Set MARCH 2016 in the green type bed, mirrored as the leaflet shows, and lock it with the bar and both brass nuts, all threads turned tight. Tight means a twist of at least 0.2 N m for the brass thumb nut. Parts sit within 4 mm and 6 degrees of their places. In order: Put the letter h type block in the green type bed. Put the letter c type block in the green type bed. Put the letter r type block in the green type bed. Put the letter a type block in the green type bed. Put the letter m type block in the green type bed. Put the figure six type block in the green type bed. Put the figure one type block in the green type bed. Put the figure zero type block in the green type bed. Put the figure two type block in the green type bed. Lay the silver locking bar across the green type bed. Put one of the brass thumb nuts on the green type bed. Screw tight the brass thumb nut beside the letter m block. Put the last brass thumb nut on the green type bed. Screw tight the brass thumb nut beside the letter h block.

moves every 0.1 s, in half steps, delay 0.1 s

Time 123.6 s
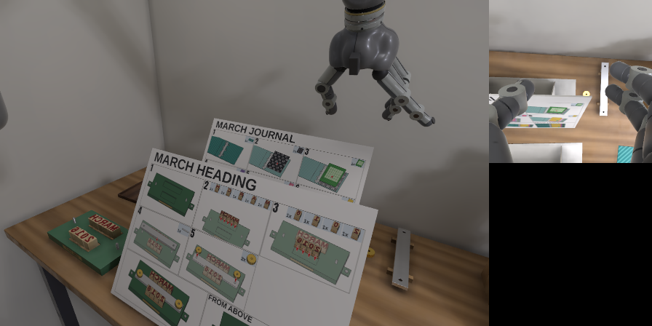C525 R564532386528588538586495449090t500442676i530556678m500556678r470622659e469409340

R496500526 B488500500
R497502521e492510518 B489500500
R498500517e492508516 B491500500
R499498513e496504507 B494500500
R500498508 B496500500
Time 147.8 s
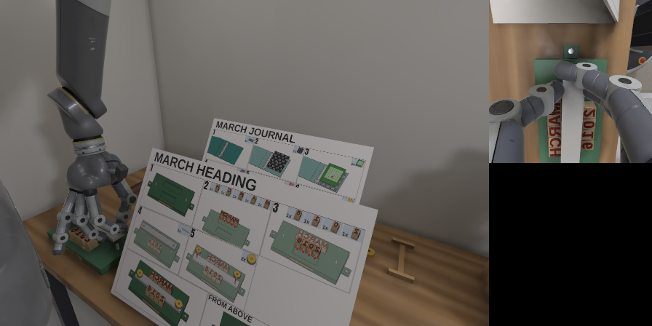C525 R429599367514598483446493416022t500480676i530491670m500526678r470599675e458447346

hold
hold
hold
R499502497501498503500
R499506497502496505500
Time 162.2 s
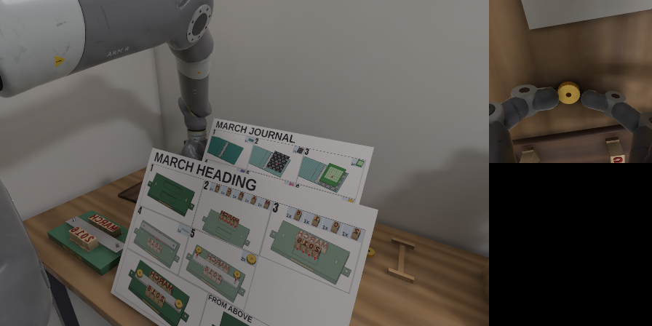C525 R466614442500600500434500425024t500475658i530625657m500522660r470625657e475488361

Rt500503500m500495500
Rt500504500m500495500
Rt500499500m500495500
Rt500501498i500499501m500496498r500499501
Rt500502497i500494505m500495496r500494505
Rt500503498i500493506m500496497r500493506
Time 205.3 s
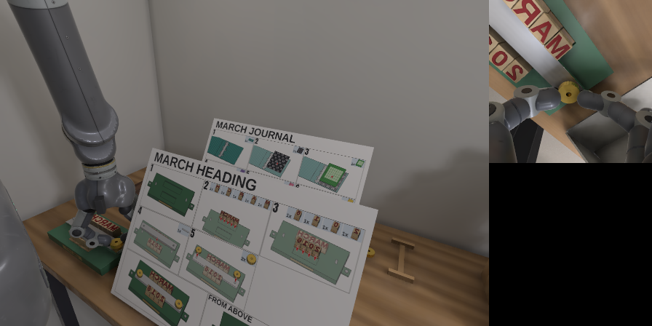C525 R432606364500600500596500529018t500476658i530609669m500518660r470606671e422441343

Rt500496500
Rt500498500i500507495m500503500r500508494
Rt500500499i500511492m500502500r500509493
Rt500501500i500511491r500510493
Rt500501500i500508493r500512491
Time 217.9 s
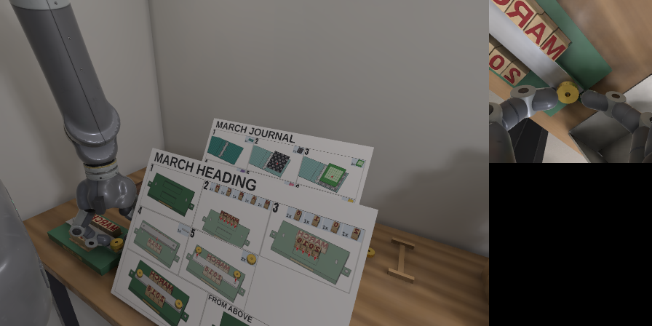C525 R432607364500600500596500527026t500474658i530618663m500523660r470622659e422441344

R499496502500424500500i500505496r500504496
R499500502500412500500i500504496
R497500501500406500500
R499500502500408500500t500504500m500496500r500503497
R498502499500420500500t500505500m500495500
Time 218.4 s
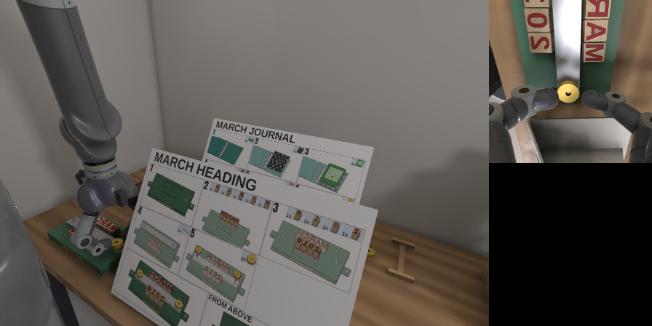C525 R431606364500600500548500588025t500474658i530621660m500523660r470622660e427440343

R498504499500436500500t500501500m500495500
R501504503500464500500t500501499m500498499r500503497
R501502503500494500500t500505496i500501499m500492495r500501499
R502500501500528500500t500512494i500498502m500484491r500498502
R503500499500556500500t500515492i500495504m500480488r500495504
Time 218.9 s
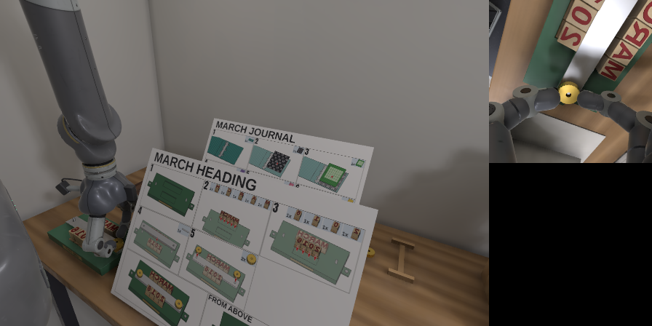C525 R431607364500600500519500598018t500476658i530619662m500518659r470619662e429441344

R503500499500578500500i500493505r500493505
R503500499500590500500t500517491i500493505m500478487r500493505
R503500499500594500500t500516492i500492505m500478488r500492505
R503500499500592500500t500515492i500492505m500479488r500492505
R503500499501582498500t500514492i500492505m500480489r500492505
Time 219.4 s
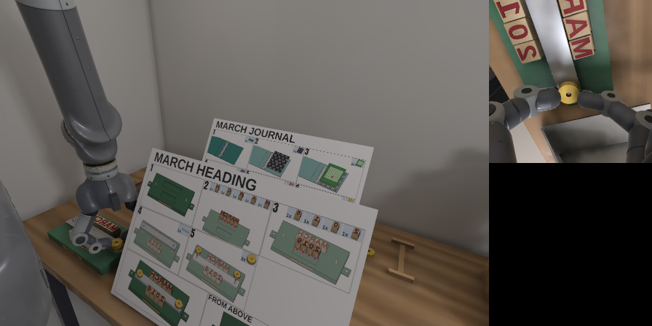C525 R432607364499600500581501559018t500477658i530609669m500518660r470609669e426441344

R503500499501566498500t500511495i500496503m500486493r500495503
R503500499500538500500t500504499i500501499m500495498r500501499
Rt500499500i500505497m500501500r500505497
Rt500498500m500502500
Rt500496500i500503498m500504500
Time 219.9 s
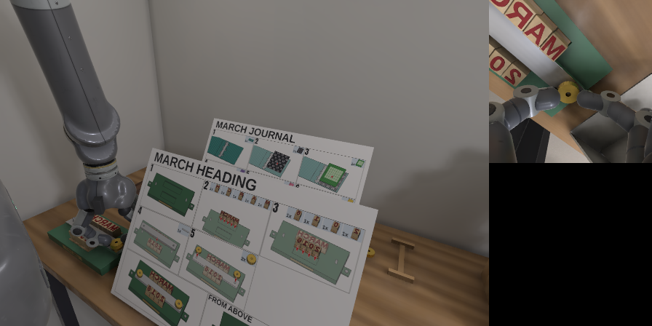C525 R432607364499600500598501522018t500476659i530607670m500518660r470607670e423441344

Rm500504500
hold
R498500499t500500499i500507495m500502500r500507495
Rt500501499i500511492r500511491
Ri500512491m500501500r500512491
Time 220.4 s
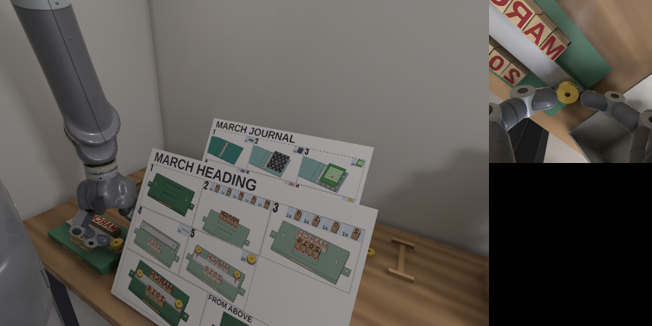C525 R432607364500600500597500523026t500473658i530612667m500522660r470612667e423441344

R500500500500496500500t500501500i500509493r500509493
R500498500500472500500t500501500i500506495r500506495
R499496502500444500500
R499496502500424500500
R499498502500412500500
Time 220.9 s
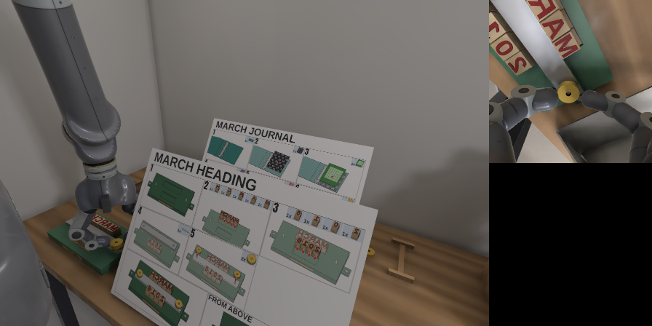C525 R432606364500600500586500550025t500474658i530624658m500523660r470624658e424441343

R499500502500408500500
R500502500500410500500t500504500m500496500
R500502500500420500500t500505500m500495500
R498504499500434500500m500495500
R499502502500464500500t500501499m500499499
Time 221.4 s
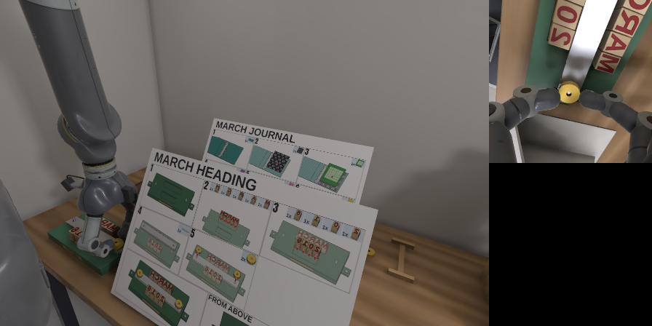C525 R431606364500600500521500598019t500476658i530624658m500519660r470624657e429440344

R501502503500494500500t500505497i500498502m500492496r500496504
R502502501500528500500t500511493i500495505m500483490r500493506
R502500501500558500500t500515492i500491507m500478487r500493506
R503500499500580500500i500492507r500492506
R503500499500590500500t500516492i500492506m500477487r500492506
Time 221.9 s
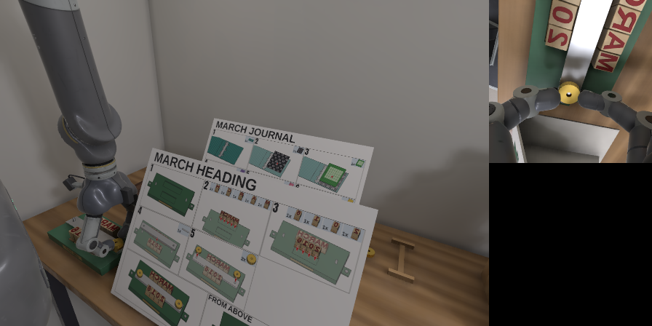C525 R431607364500600500539500592019t500476658i530617663m500518659r470618663e428441344

R503500499500594500500i500492505r500492506e478502499
R503502499500594500500t500515492i500492505m500478488r500492505
R503502499501582498500i500492505m500480488r500493505
R503502499501566498500t500511495m500485492r500497502
R503502499500538500500t500504498i500501500m500495497r500502499
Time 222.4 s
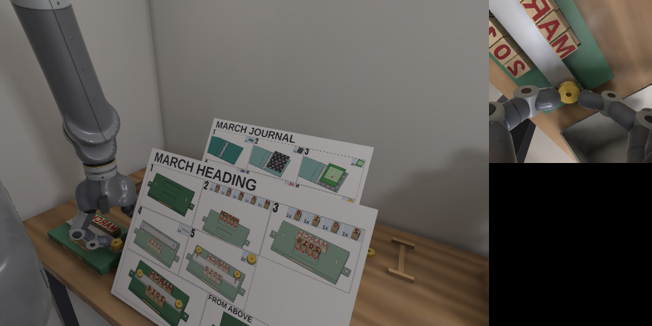C525 R432607364500600500594500533018t500476658i530605671m500518660r470607671e423441344

Rt500499500i500505497m500501500r500503498
Rt500498500m500502500r500505496
Rt500496500m500504500
Rr500504497
Rr500503498
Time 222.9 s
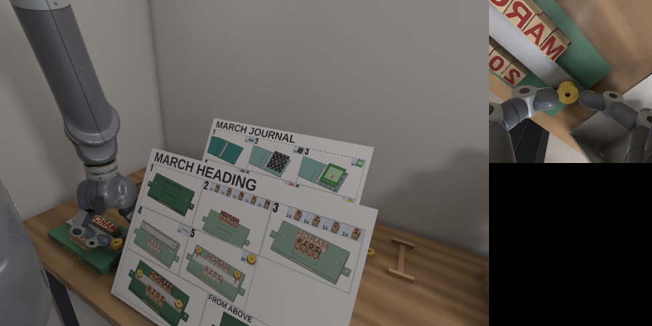C525 R432607364499600500597501522023t500474658i530609669m500521660r470606672e422441344

Rt500499500i500504497m500502500r500503498
Rt500501500i500510493r500512491
Rt500502500i500512491
Ri500510492
hold
Ri500504496r500505496
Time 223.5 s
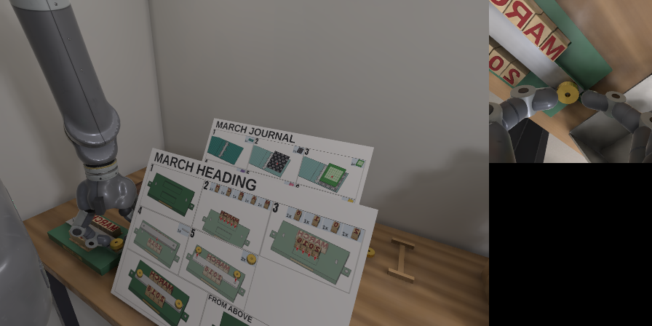C525 R432607364500600500597500523026t500474658i530621661m500523660r470614666e422441344

R500498500500496500500r500505496
R500496500500472500500r500505496
R500496500500444500500i500503497r500505496
R499498502500424500500i500503497r500505496
R499498502500412500500r500505496
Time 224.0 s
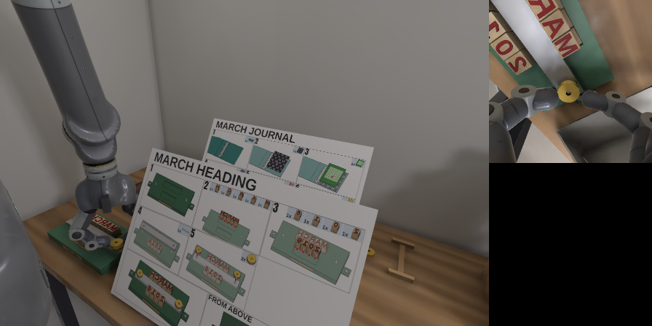C525 R432606364500600500586500550025t500474658i530620661m500523660r470621661e423441343

R497500501500408500500i500503497
R499502502500410500500t500504499i500505495m500496500
R499502502500418500500t500505499m500495500
R498502499500434500500t500505500
R500502500500464500500t500501499i500505495m500499499
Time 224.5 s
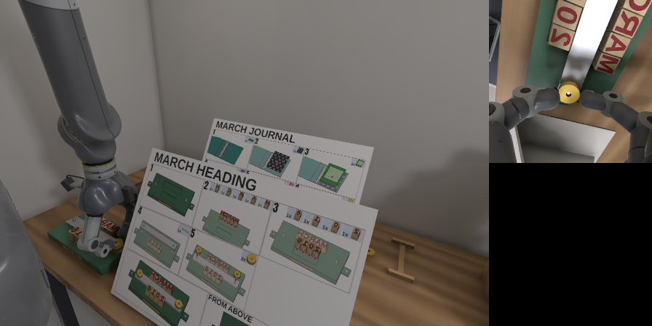C525 R431606364500600500520500598020t500476658i530619662m500519660r470623659e428441344

R502502501500494500500t500504497i500503498m500493496r500499500
R502502501500528500500t500509494i500499501m500485491r500496503
R502500501500558500500t500514492i500495504m500479488r500493505
R503500499500578500500i500492506r500494505
R503500499500590500500t500516492i500492506m500477488r500496503
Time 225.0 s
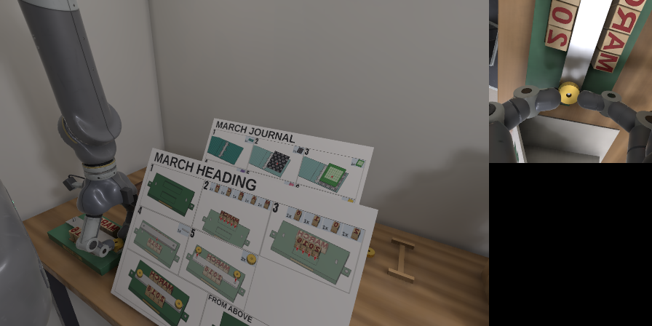C525 R431607364500600500539500592017t500477658i530617664m500518659r470612667e428441344

R503500499500594500500i500493505m500478488r500498501
R503500499500592500500t500515492i500493505m500479488r500498501
R501502498500582500500t500514492m500481489r500497502
R501502498500566500500t500510495i500498501m500487493r500497502e474504497
R501502498501536498500t500503499i500501499m500495498r500499500
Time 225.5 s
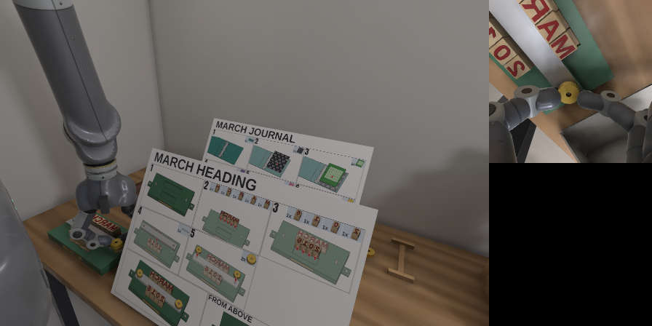C525 R432607364499600500595501532017t500477658i530607671m500518660r470608670e424441344

R501500498501510498500t500499500i500503498m500501500r500502499
Rt500498500i500503498m500502500
Rt500496500m500504500
Rt500496500m500504500
Rt500498500i500505496m500504500r500504497
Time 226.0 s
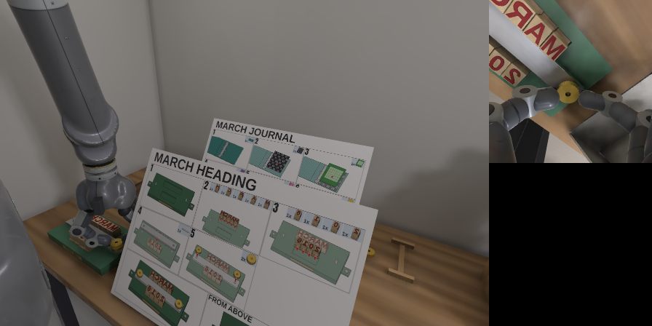C525 R432607364500600501597500522022t500474658i530609669m500520660r470610669e421441343

Ri500510492r500509493
Rt500501500i500512491r500509493
Ri500510492
R500500500500496500500
R499498502500472500500i500502498r500505496
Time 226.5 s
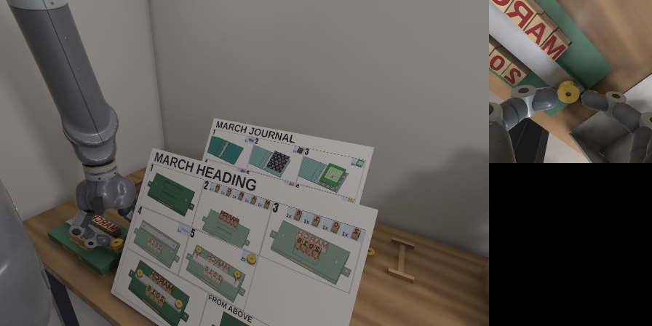C525 R432607364500600500597500523026t500474658i530622659m500523660r470616664e421441343

R499496502500444500500i500504497r500505496
R499496502500424500500r500505496
R499498502500412500500i500502498r500505495
R499500502500406500500i500501499
R499502502500408500500t500505499m500496500
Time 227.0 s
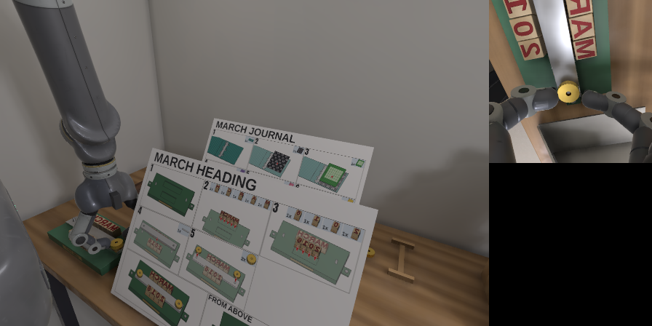C525 R432606364500600500563500577026t500474658i530624657m500523660r470621660e425440343

R498502499500420500500
R500504500500436500500t500505500m500495501
R502502501500464500500t500500499m500499499
R501502503500494500500t500504497i500496504m500493496r500502498
R502502501500528500500t500510494i500493506m500484491r500499501
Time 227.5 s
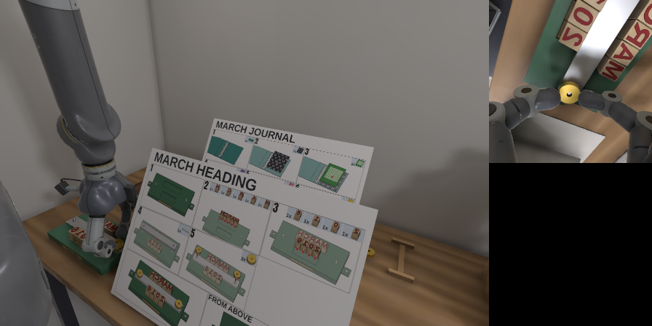C525 R431607364500600500511500599019t500476658i530624658m500519659r470619662e429441344

R502500501500558500500t500515492i500493506m500479488r500496503
R502500501500578500500i500492506r500494504
R503500499500590500500t500517492i500492506m500477487r500493505
R503500499500594500500i500492506r500492505
R503500499500592500500t500516491i500492505r500492505
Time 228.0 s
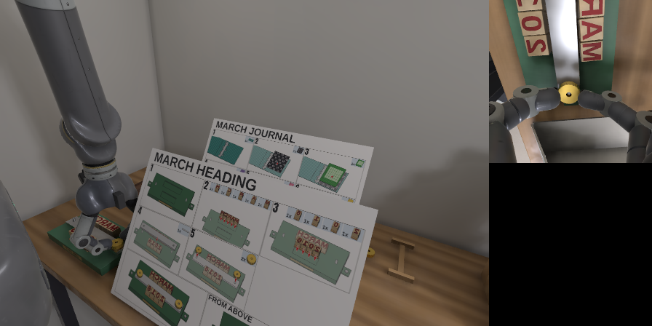C525 R432607364500600500569500573019t500476658i530613667m500518660r470612667e426441344

R503502499500582500500t500515492i500492505m500479488r500492505
R501502498500566500500t500511494i500497502m500484491r500495503
R501502498500536500500t500504498i500502499m500494497r500501499
Rt500499500i500505497m500501500r500505497
Rt500498500m500502500
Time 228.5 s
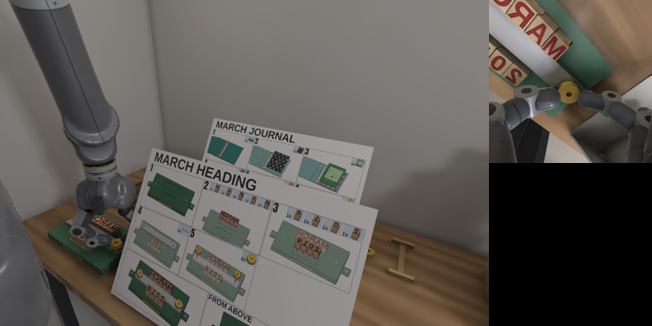C525 R432607364499600500597501522019t500476659i530607670m500518660r470604672e422441343

Rt500496500m500504500
R500500500500500500500
Rt500498500i500502498m500503500r500502498
Rt500500499i500508494r500509494
Ri500511492r500512491
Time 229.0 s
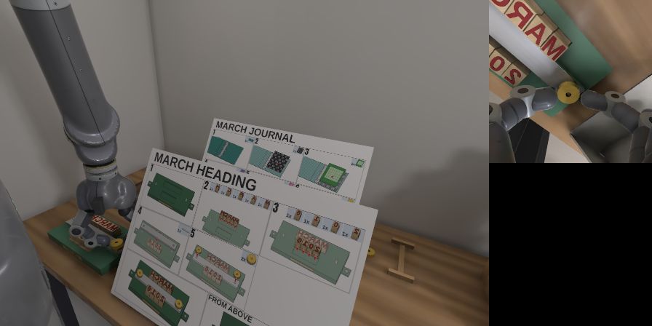C525 R432607364499600500597501522026t500473658i530611668m500523660r470609669e422441343

Rt500501500i500510492r500511491
R500500500500494500500i500507494
R500498500500472500500r500507494
R500496500500446500500t500501500
R500496500501424498500
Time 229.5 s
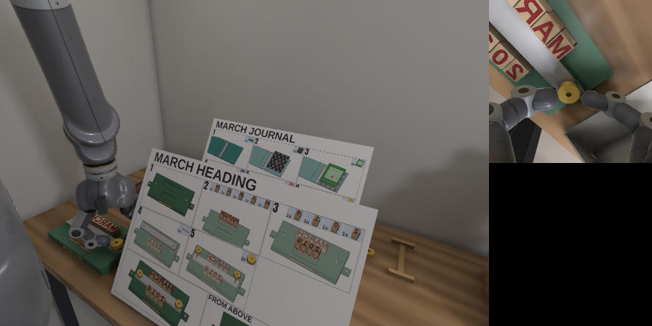C525 R432606364499600500593501537026t500474658i530623658m500523660r470619662e423441343

R501498503501410498500i500501499r500505496
R499500502500408500500
R499502502500410500500t500504500m500496500r500502498
R497502501500420500500t500505500m500495500
R497504501500434500500t500501500
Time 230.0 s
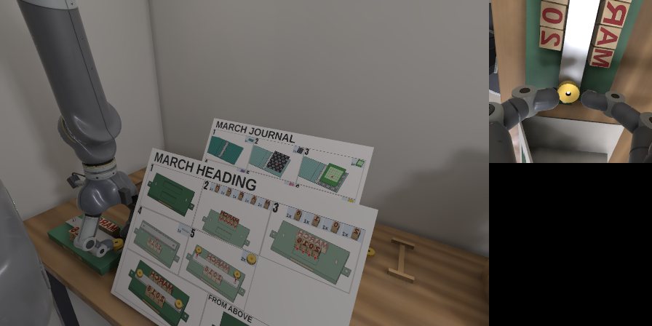C525 R431606364500600500533500594022t500476658i530624657m500521660r470625657e428440343

R502502501500464500500t500500499m500499499
R502500501500494500500t500505497i500495504m500493496r500495504
R500500500500528500500t500511494i500493506m500485491r500493506
R500500500500556500500t500515492i500492506m500480488r500493506
R501500498500578500500i500492506r500492506
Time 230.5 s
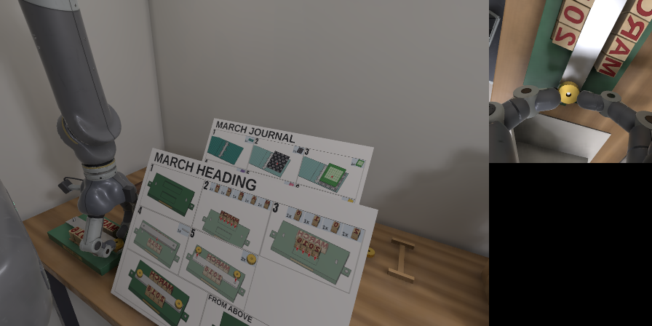C525 R431607364500600500525500597017t500477658i530619661m500518658r470620661e429441344

R503500499500590500500t500516492i500492506m500478488r500492506
R503500499500594500500i500492505r500492506
R501500498500592500500t500515492i500492505m500479488r500492505
R501502498500582500500t500514492i500492505m500481489r500492505
R501502498500566500500t500510495i500495503m500486493r500496503
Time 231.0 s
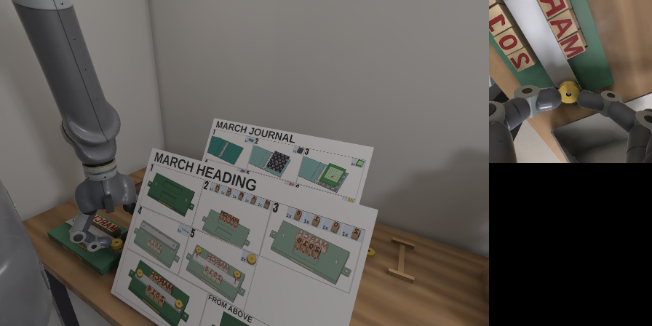C525 R432607364500600500589500545017t500477658i530607670m500518659r470607670e424441343

R501502498500538500500t500503498i500501499m500495498r500502499
Rt500499500i500505497m500501500r500505497
Rt500498500m500502500
Rt500496500m500504500
R500500500500500500500
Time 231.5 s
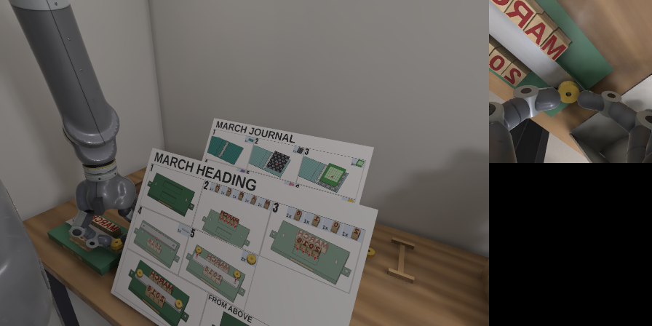C525 R432607364500600500597500523019t500476658i530609669m500519659r470610669e422441343

Ri500504497m500503500r500504497
Rt500499500i500510493r500509493
Rt500501500i500512492m500502501r500510492
Ri500510492r500509492
Ri500506495r500506495
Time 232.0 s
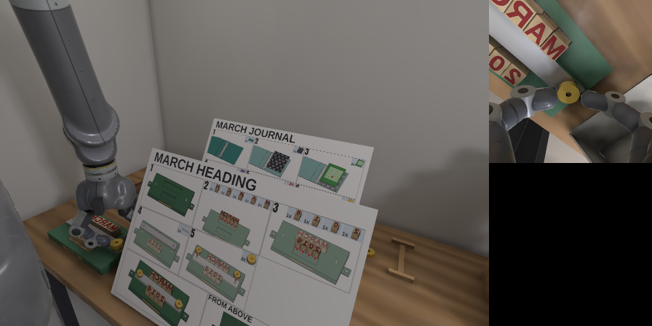C525 R432607364500600500597500522026t500474658i530620661m500523660r470619662e422441343

Rr500504496
Ri500502498
R500500500500496500500i500501499r500501499
R500498500500472500500i500501499
R501496503500444500500r500501500
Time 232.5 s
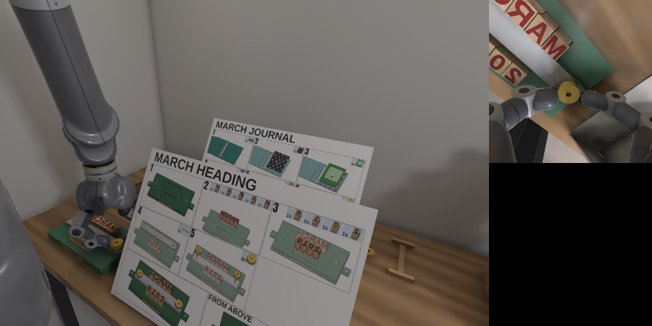C525 R432607364500600500596500527025t500474658i530624657m500523660r470624657e423441343

R501496503500424500500
R499498502500412500500
R499500502500408500500
R499502502500408500500t500504500m500496500
R500502500500420500500t500505500m500495500
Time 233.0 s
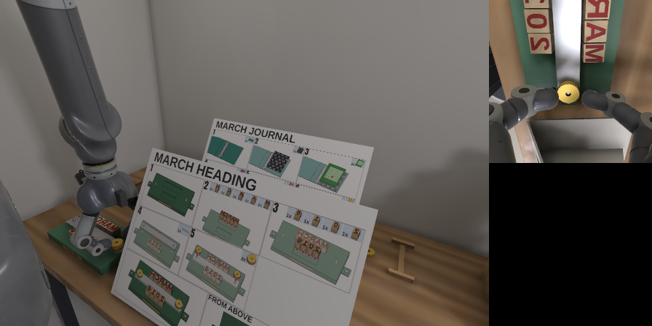C525 R432606364500600500548500588025t500474658i530624657m500523660r470625657e427441343

R498502499500436500500t500505500m500495500
R500502500500464500500t500501499m500498499
R501502503500494500500t500505496i500495504m500492495r500497503
R504502502500528500500t500511493i500493506m500483490r500494505
R504502502500558500500t500515491i500492506m500479487r500491507
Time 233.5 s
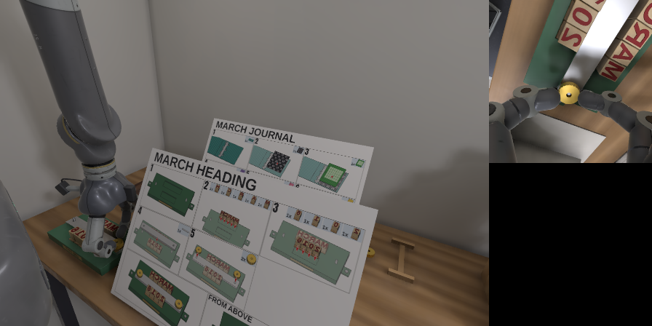C525 R431607364500600500514500599019t500476658i530622659m500519659r470623658e429441344

R502500501500580500500i500492506r500492506
R502500501500592500500t500517491i500492506m500478487r500492506
R503500499500594500500t500516492i500492505m500479488r500492505
R501500498500594500500t500515492i500492505m500480489r500492505e472502501
R500500500500586500500t500514493i500492505m500481490r500492505
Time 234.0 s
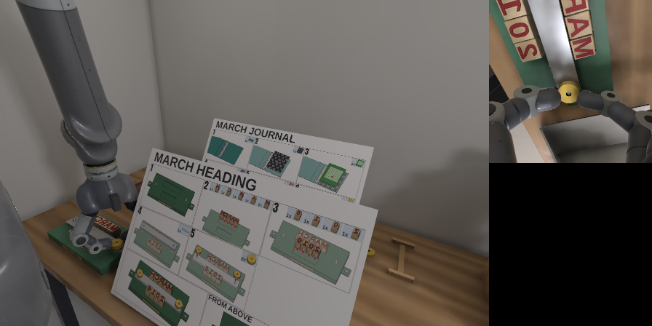C525 R432607364499600500579501561018t500477658i530609668m500518659r470610668e426441344

R502502501501570498500t500511495i500495503m500486493r500495503
R503502499501542498500t500504498i500501499m500494497r500501499
R502502501500516500500t500499500i500505497m500500499r500505497
R502502501t500498500m500502500
Rt500496500m500504500
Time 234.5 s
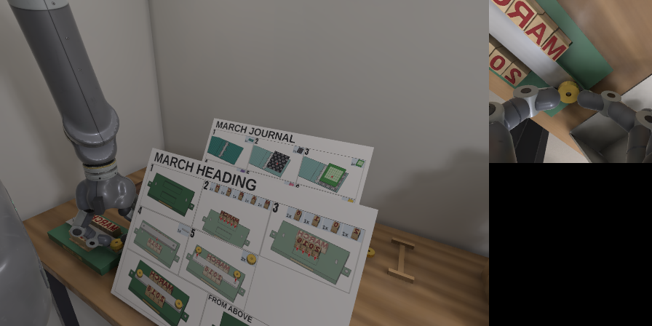C525 R432607364499600500597501523019t500476659i530607669m500518660r470608669e421441344

hold
Ri500501499m500503500r500501499
Rt500500499i500508494m500502500r500508494
Ri500512492r500511492
Rt500501500i500512492r500511492
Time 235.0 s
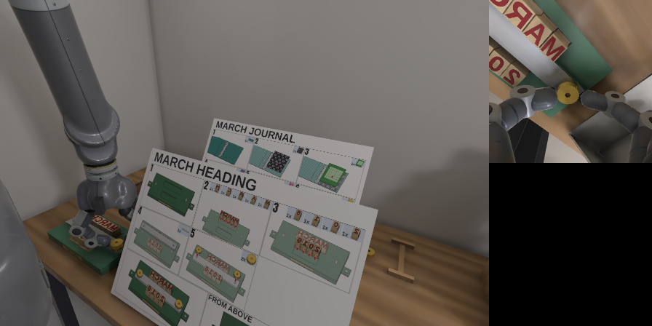C525 R432607364500600500597500523026t500473658i530613666m500523660r470614665e421441344

Rt500501500i500507494r500508494
Rt500501500i500503497
Rt500501500i500504496r500502498
R500500500500496500500i500503497
R500498500500476500500i500503497r500501499
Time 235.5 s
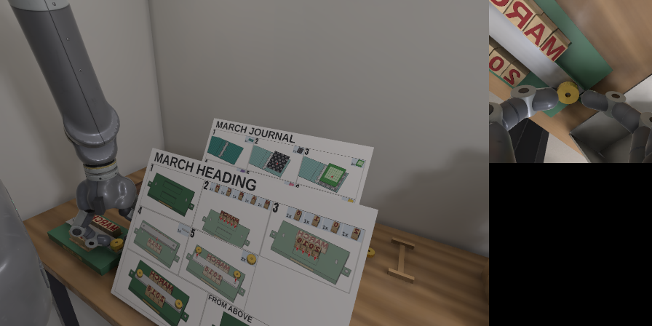C525 R432607364500600500597500523025t500474658i530620661m500523660r470623658e421441344

R500496500500454500500i500503497r500504497
R500498500500438500500i500503497
R497500501500430500500i500503497r500502498
R499500502500434500500i500503497
R499500502500446500500t500504500i500507494m500496500
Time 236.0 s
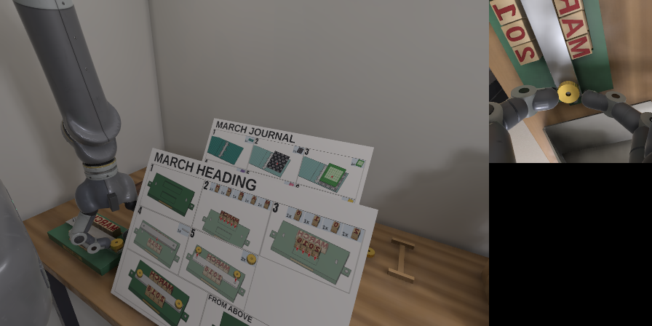C525 R432606364500600500573500568025t500474658i530617663m500523660r470625656e425441344

R500500500500468500500t500505500m500495500
Rm500495500
Rt500499500m500495500
Rm500499500
Rt500505497i500499500m500492496r500497503
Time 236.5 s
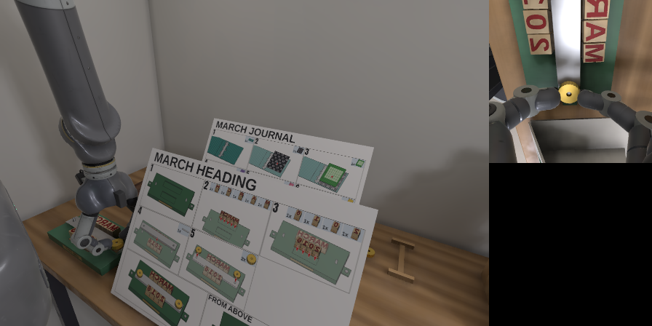C525 R431606364500600500558500582018t500476659i530624658m500518660r470625656e426441344

Rt500512494i500496504m500484490r500493506
Rt500517491i500493506m500476485r500493506
Ri500492506r500492506
Rt500517491i500492506r500492506
Ri500493505r500492506
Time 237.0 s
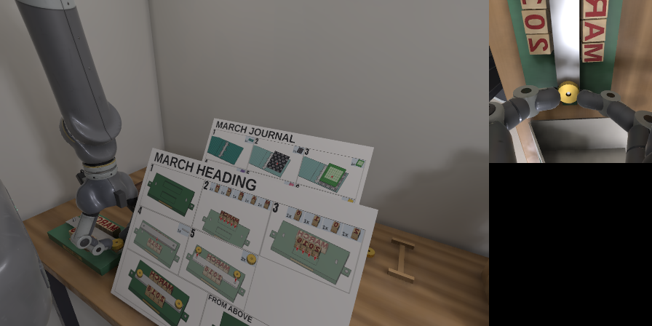C525 R431606364500600500558500581018t500476658i530614666m500518660r470616664e426441344

Ri500493505r500492505
Ri500494504r500492505
Rr500492505
R500502500500502500500i500499500r500492505
R502502501500512500500i500499500r500493503
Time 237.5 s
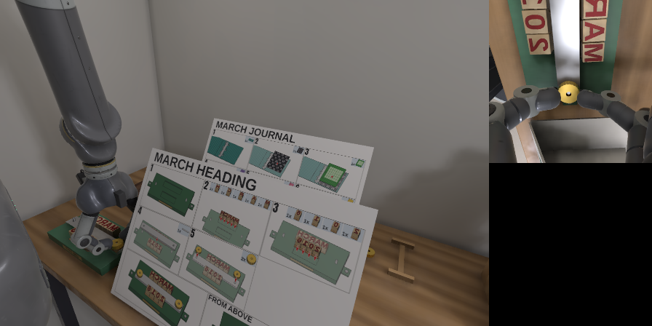C525 R431606364500600500558500581018t500477659i530606672m500518660r470604672e426441344

R502500501500524500500i500498501r500496502
R500500500500536500500i500495503r500497501
R500502500503544499500i500495503r500496502
R501500498501546498500
R503500499500548500500
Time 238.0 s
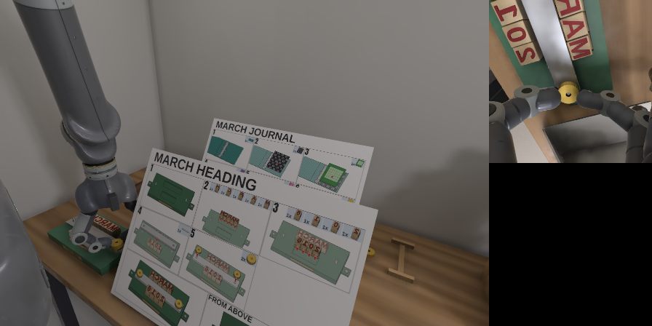C525 R432606364500600500580500561017t500477659i530601674m500517660r470596676e425441344

R501502498500546500500
R501502498500542500500
R501502498500536500500
R500502500500530500500
hold
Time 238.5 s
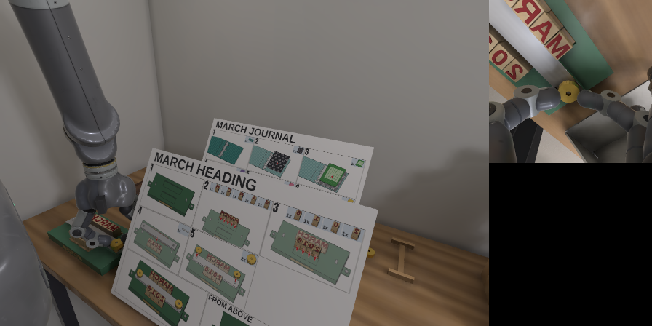C525 R432606364500600500596500527018t500476659i530600674m500518661r470595677e422441343

R500502500500506500500
hold
hold
Rt500509495m500486493
Rt500500499m500499500
Rt500498500m500501500
